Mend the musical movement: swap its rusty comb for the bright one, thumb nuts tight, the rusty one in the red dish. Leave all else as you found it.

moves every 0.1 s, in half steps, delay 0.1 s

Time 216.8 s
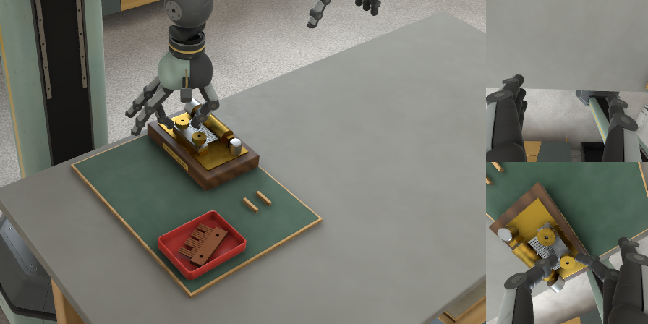C540 R490686496499600500401499486031t500475644i523586641m500524646r477594637e438572462 L565661561500600499419500441126t500576645i523426647m500426647r477426647e555566631

Ri500512492
Ri500509493r500504497
hold
Ri500503497
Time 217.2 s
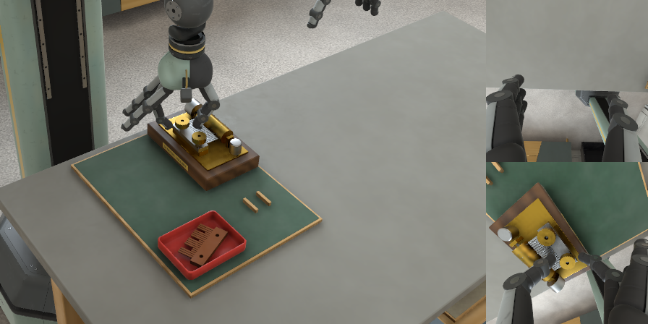C540 R490686496499600500401499486035t500473645i523601631m500526647r477597634e438572462 L565661561500600499419500441126t500576645i523426647m500426647r477426647e555566631

Rr500504496
R496496501t500499500m500501500r500504496
R496480501t500495500i500503497m500504500
R496458499t500492500m500508500r500502498
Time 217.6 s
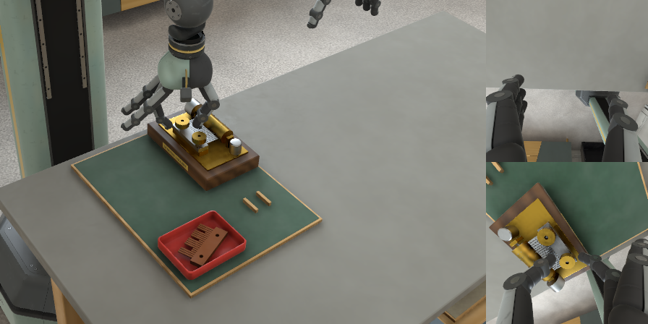C540 R490685496499600500401499486035t500473645i523599632m500526647r477598633e438572462 L565661561500600499419500441126t500576645i523426647m500426647r477426647e555566631

R485438489t500489500i500504496m500511500
R471426476t500488500m500512500
R446440452500500498500t500487500i500504496m500512500r500505495
R423462431t500487500i500504496m500512500
